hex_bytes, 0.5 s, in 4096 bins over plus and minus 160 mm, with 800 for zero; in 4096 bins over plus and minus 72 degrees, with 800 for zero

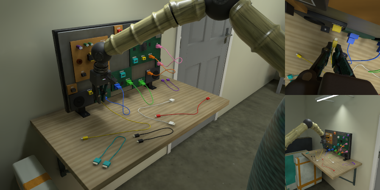R -198 478 918, -15 98 16, 73 0 68, 12. Camera 589, 1 45 89, 100 -1 0

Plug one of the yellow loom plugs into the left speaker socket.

8427C97B28007FC804FFF
